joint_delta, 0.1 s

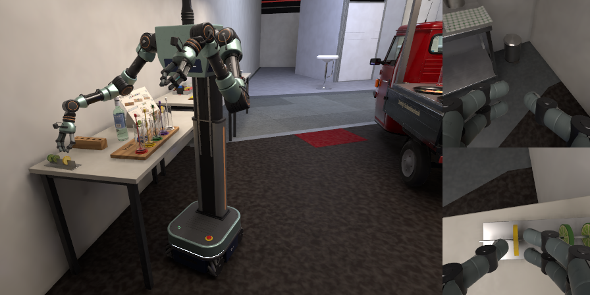R joints 7 42 69 53 -59 63, 523 -528 899, 41 7 -91, 16 -99 0, 15, tips 0 -17 146, 12 16 147, -12 16 147. L joints 31 23 126 33 -102 98, 583 259 1297, 75 -18 -64, -23 -97 0, 16, tips 0 17 145, 12 -16 147, -12 -16 147. Torso joints 867. Base. Camera 1292 843 1430, -81 -44 -38, -47 88 -2

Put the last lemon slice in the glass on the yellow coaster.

R501497495499503496501t500501500i500500500m500500500 L500500500500500500499t500499500i500500500m500501500 B500500500
